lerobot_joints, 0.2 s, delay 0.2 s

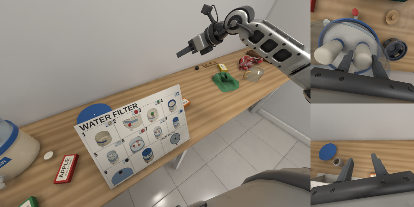R joints 62 64 -45 100 -99 61 0, 566 -286 364, 66 38 -65, 50 -87 0, 47. L joints 63 61 -40 48 -117 99 166, 457 592 226, 0 0 -100, -12 99 0, 47. Torso joints 483. Base. Camera 116 -23 576, 66 -20 -73, -29 -96 0
{"right_j1.pos": 61.8, "right_j2.pos": 63.6, "right_j3.pos": -45.1, "right_j4.pos": 100.1, "right_j5.pos": -99.5, "right_j6.pos": 61.2, "right_j7.pos": 0.2, "right_grip.pos": 42, "left_j1.pos": 62.7, "left_j2.pos": 60.7, "left_j3.pos": -40.4, "left_j4.pos": 48.0, "left_j5.pos": -116.7, "left_j6.pos": 99.2, "left_j7.pos": 166.1, "left_grip.pos": 42, "t1.pos": 482.8, "forward.pos": 0.0, "left.pos": 0.0, "turn_left.pos": 0.0}

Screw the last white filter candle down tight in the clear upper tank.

{"right_j1.pos": 61.8, "right_j2.pos": 63.6, "right_j3.pos": -45.1, "right_j4.pos": 100.1, "right_j5.pos": -99.5, "right_j6.pos": 61.2, "right_j7.pos": 0.2, "right_grip.pos": 42, "left_j1.pos": 62.7, "left_j2.pos": 60.8, "left_j3.pos": -40.5, "left_j4.pos": 48.0, "left_j5.pos": -116.6, "left_j6.pos": 99.2, "left_j7.pos": 165.9, "left_grip.pos": 2, "t1.pos": 482.8, "forward.pos": -0.1, "left.pos": 0.0, "turn_left.pos": 0.0}
